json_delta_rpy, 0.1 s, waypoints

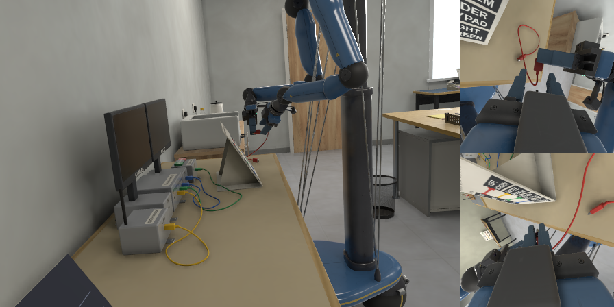R 331 -70 164, -1 71 -70, 1 -70 -71, 10. L 283 -46 180, 43 -64 -64, 1 -71 71, 44. Base. Camera 339 1628 411, 6 -98 -20, -99 -5 -9

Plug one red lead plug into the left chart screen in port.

{"right": {"position": {"x": 0.0, "y": -0.3, "z": 0.3}, "rotation": {"roll": -0.4, "pitch": -0.2, "yaw": 0.6}, "grip": 0.00}, "left": {"position": {"x": 12.5, "y": -17.1, "z": -18.0}, "rotation": {"roll": 0.3, "pitch": 0.1, "yaw": -0.2}}, "base": {"forward": 0.0, "left": 0.6, "turn_left": 0.0}}
